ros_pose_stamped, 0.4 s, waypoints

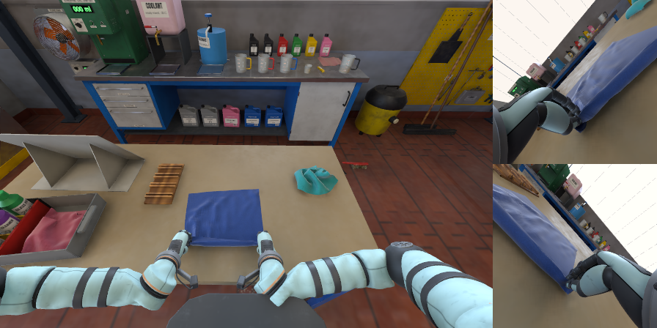R 323 -49 873, 31 0 -95, 95 0 31, 0, tips 14 39 103, 19 46 105, 5 42 104. L 323 194 873, 31 0 -95, -95 0 -31, 0, tips 11 -40 102, 18 -46 104, 4 -48 105. Base. Head 0 45. Camera 85 1 1504, 69 0 -72, 0 -100 0
right_pose: {position: {x: 0.3225, y: -0.0495, z: 0.8732}, orientation: {x: 0.700, y: 0.698, z: 0.110, w: 0.109}}
right_gripper: {position: 0.0000}
right_thumb: {thumb_x: 0.0135, thumb_y: 0.0389, thumb_z: 0.1030}
right_index: {index_x: 0.0193, index_y: 0.0459, index_z: 0.1053}
right_middle: {middle_x: 0.0048, middle_y: 0.0423, middle_z: 0.1041}
left_pose: {position: {x: 0.3232, y: 0.1943, z: 0.8726}, orientation: {x: -0.699, y: 0.697, z: -0.112, w: 0.110}}
left_gripper: {position: 0.0000}
left_thumb: {thumb_x: 0.0110, thumb_y: -0.0401, thumb_z: 0.1016}
left_index: {index_x: 0.0178, index_y: -0.0459, index_z: 0.1040}
left_middle: {middle_x: 0.0036, middle_y: -0.0482, middle_z: 0.1048}
base: {forward: 0.0000, left: 0.0000, turn_left: 0.000}
head: {pan: 0.002, tilt: 0.785}

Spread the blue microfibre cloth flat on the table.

right_pose: {position: {x: 0.3157, y: -0.0503, z: 0.8717}, orientation: {x: 0.700, y: 0.698, z: 0.110, w: 0.109}}
right_gripper: {position: 0.0128}
right_thumb: {thumb_x: 0.0124, thumb_y: 0.0265, thumb_z: 0.1048}
right_index: {index_x: 0.0174, index_y: 0.0498, index_z: 0.1055}
right_middle: {middle_x: 0.0036, middle_y: 0.0512, middle_z: 0.1061}
left_pose: {position: {x: 0.3164, y: 0.1944, z: 0.8724}, orientation: {x: -0.699, y: 0.698, z: -0.109, w: 0.112}}
left_gripper: {position: 0.0159}
left_thumb: {thumb_x: 0.0136, thumb_y: -0.0242, thumb_z: 0.1050}
left_index: {index_x: 0.0180, index_y: -0.0516, index_z: 0.1056}
left_middle: {middle_x: 0.0032, middle_y: -0.0512, middle_z: 0.1053}
base: {forward: 0.0000, left: -0.0002, turn_left: 0.000}
